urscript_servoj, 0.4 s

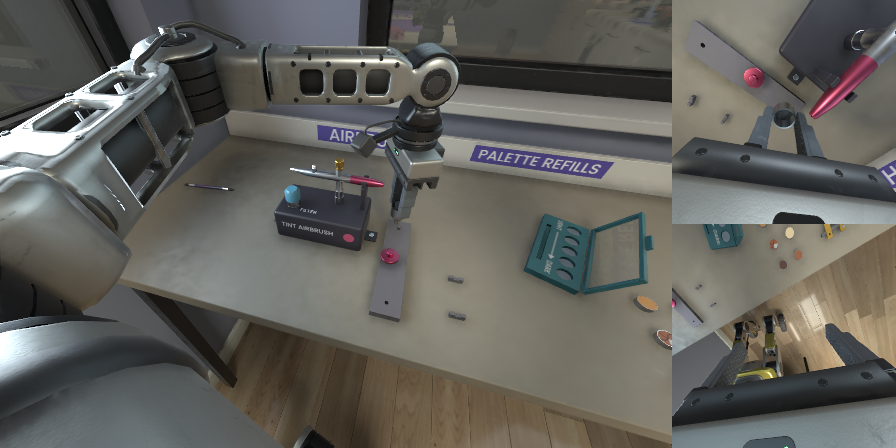R joints -8 132 34 108 -44 95 -144, 334 -281 315, 0 0 -100, 0 -100 0, 110. L joints 95 33 -94 90 94 -89 7, 485 135 93, 0 0 -100, 77 64 0, 30. Torso joints 389. Base. Head 31 45. Camera 110 42 406, 61 37 -70, 52 -86 0
servoj([-0.1345, 2.2968, 0.5915, 1.8839, -0.7647, 1.6546, -2.5150]) # right
rq_move(0) # right
servoj([1.6578, 0.5680, -1.6343, 1.5648, 1.6429, -1.5544, 0.1179]) # left
rq_move(184) # left
set_torso([0.389])
set_base([0.000, 0.000, 0.0000])
set_head([0.5442, 0.7768])

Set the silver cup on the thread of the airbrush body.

servoj([-0.1355, 2.2955, 0.5902, 1.8887, -0.7668, 1.6505, -2.5129]) # right
servoj([1.7865, 0.5521, -1.5962, 1.5433, 1.7507, -1.6630, 0.3913]) # left
rq_move(196) # left
set_torso([0.391])
set_base([0.000, 0.000, 0.0003])
